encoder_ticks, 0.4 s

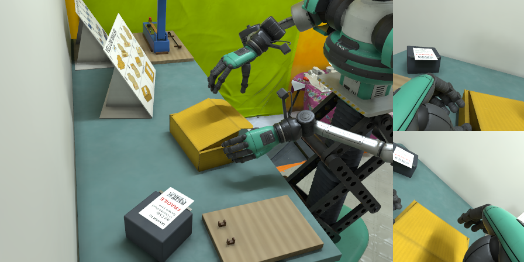R joints 54 32 -56 126 21 -93 57, 468 -28 194, 20 3 -98, 97 16 20, 92, tips 15 -7 124, 21 100 125, 4 101 125, -12 101 122, -28 101 104. L joints 28 54 -56 121 -15 -49 131, 508 111 88, 51 -60 -61, -83 -52 -17, 25, tips 16 -27 125, 21 -67 126, 4 -67 125, -12 -67 122, -28 -69 109. Torso joints 283. Base. Camera 866 864 689, -26 -79 -56, -96 29 4
2666,2410,1410,3481,2291,993,2698,92,15,-7,124,21,100,125,4,101,125,-12,101,122,-28,101,104,2361,2666,1412,3430,1880,1494,3533,25,16,-27,125,21,-67,126,4,-67,125,-12,-67,122,-28,-69,109,283,0,0,2048

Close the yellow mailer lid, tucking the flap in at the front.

2604,2440,1368,3498,2203,1053,2730,92,15,-7,124,21,100,125,4,101,125,-12,101,122,-28,101,104,2357,2660,1406,3420,1871,1494,3530,40,1,-13,124,21,-67,126,4,-67,125,-12,-67,121,-28,-69,109,283,0,0,2048
